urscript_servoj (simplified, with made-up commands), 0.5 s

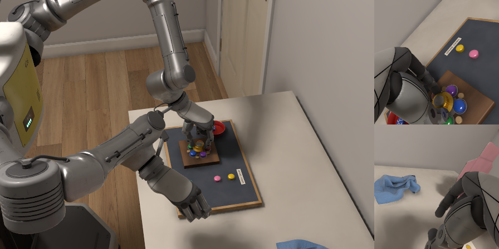R joints 100 75 -99 124 -134 85 -56, 601 -315 157, 35 -5 -94, 69 -67 29, 10, tips 17 32 122, 18 70 124, 7 46 80, -11 43 71. L joints 117 32 -123 102 -114 40 -78, 604 14 64, -1 0 -100, -99 16 1, 13, tips 15 -30 134, 17 -70 135, 7 -49 68, -11 -47 60. Torso joints 634. Base. Camera 607 -1011 1082, -3 74 -68, 100 2 -2
right: servoj([1.7421, 1.3011, -1.7343, 2.1708, -2.3388, 1.4832, -0.9753])
right: rq_move(230)
right: set_thumb([0.017, 0.032, 0.122])
right: set_index([0.018, 0.070, 0.124])
right: set_middle([0.007, 0.046, 0.080])
right: set_ring([-0.011, 0.043, 0.071])
left: servoj([2.0493, 0.5578, -2.1386, 1.7765, -1.9908, 0.6913, -1.3680])
left: rq_move(222)
left: set_thumb([0.015, -0.030, 0.134])
left: set_index([0.017, -0.070, 0.135])
left: set_middle([0.007, -0.049, 0.068])
left: set_ring([-0.011, -0.047, 0.060])
set_torso([0.634])
set_base([0.000, 0.000, 0.0000])

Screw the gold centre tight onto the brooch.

right: servoj([1.7431, 1.3025, -1.7339, 2.1702, -2.3374, 1.4820, -0.9773])
right: rq_move(229)
right: set_thumb([0.016, 0.031, 0.122])
right: set_middle([0.007, 0.047, 0.080])
left: servoj([2.0513, 0.4229, -2.1089, 1.6446, -1.7154, 1.0559, -1.0082])
left: rq_move(206)
left: set_thumb([0.014, -0.025, 0.134])
left: set_index([0.017, -0.075, 0.135])
left: set_middle([0.007, -0.048, 0.073])
left: set_ring([-0.011, -0.045, 0.065])
set_base([0.000, 0.000, -0.0002])
